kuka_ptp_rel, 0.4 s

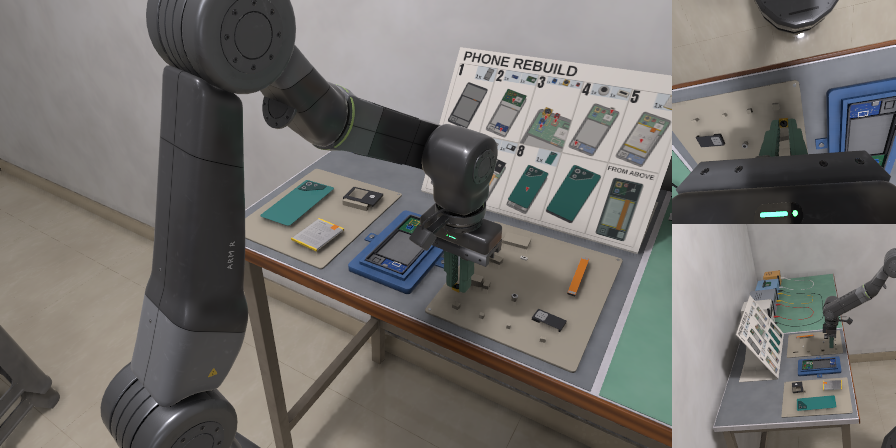R joints 12 28 92 0 55 -7, 498 -161 36, 8 -2 -100, 10 100 -1, 12. Torso joints 381. Base. Camera -126 -405 602, 65 50 -57, 58 -82 -6

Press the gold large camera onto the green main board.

PTP_REL {A1 -5.23, A2 -4.14, A3 5.29, A4 0.62, A5 -15.98, A6 3.25}
GRIP(9.5)
